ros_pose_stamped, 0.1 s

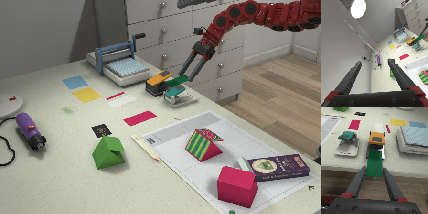R 400 -485 28, 71 0 -71, 0 -100 0, 50. L 766 -25 466, 23 -90 -37, -84 0 -54, 80. Camera 1177 622 637, -45 -75 -48, -85 53 -4
right_pose: {position: {x: 0.4003, y: -0.4854, z: 0.0278}, orientation: {x: -0.924, y: -0.002, z: -0.383, w: 0.000}}
right_gripper: {position: 0.0499}
left_pose: {position: {x: 0.7658, y: -0.0252, z: 0.4659}, orientation: {x: 0.469, y: -0.680, z: 0.529, w: 0.193}}
left_gripper: {position: 0.0800}

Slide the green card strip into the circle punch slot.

right_pose: {position: {x: 0.4205, y: -0.4855, z: 0.0276}, orientation: {x: -0.924, y: -0.001, z: -0.384, w: -0.001}}
right_gripper: {position: 0.0457}
left_pose: {position: {x: 0.7659, y: -0.0254, z: 0.4658}, orientation: {x: 0.469, y: -0.680, z: 0.529, w: 0.193}}
